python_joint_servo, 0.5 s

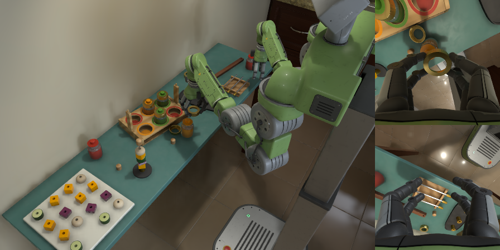R joints 41 -15 83 43 122 145 -36, 402 -475 138, -1 0 -100, -47 88 0, 60, tips 18 -38 147, 18 38 147, -18 38 147, -18 -38 146. L joints -26 -4 87 23 50 -135 135, 497 -12 153, 0 -1 -100, -53 -85 0, 42, tips 20 28 146, 18 -29 146, -18 -26 145, -18 26 145. Torso joints 760. Base. Camera -82 908 1131, 39 -59 -70, -82 -57 3
right.servo_j([0.709, -0.258, 1.448, 0.752, 2.123, 2.533, -0.636])
right.gripper.move(0.060)
right.move_thumb(0.018, -0.038, 0.147)
right.move_index(0.018, 0.038, 0.147)
right.move_middle(-0.018, 0.038, 0.147)
right.move_ring(-0.018, -0.038, 0.146)
left.servo_j([-0.462, -0.064, 1.518, 0.404, 0.878, -2.348, 2.349])
left.gripper.move(0.042)
left.move_thumb(0.020, 0.028, 0.146)
left.move_index(0.018, -0.029, 0.146)
left.move_middle(-0.018, -0.026, 0.145)
left.move_ring(-0.018, 0.026, 0.145)
torso.move(0.760)
base.move(0.000, 0.000, 0.000)

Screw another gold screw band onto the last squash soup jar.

right.servo_j([0.709, -0.258, 1.442, 0.756, 2.127, 2.529, -0.633])
right.move_thumb(0.018, -0.039, 0.147)
right.move_index(0.018, 0.039, 0.147)
right.move_middle(-0.018, 0.037, 0.147)
left.servo_j([-0.405, -0.046, 1.493, 0.359, 0.823, -2.267, 2.741])
left.gripper.move(0.027)
left.move_thumb(0.018, -0.005, 0.131)
left.move_index(0.018, 0.018, 0.120)
left.move_middle(-0.018, 0.017, 0.122)
left.move_ring(-0.018, -0.018, 0.122)
torso.move(0.761)
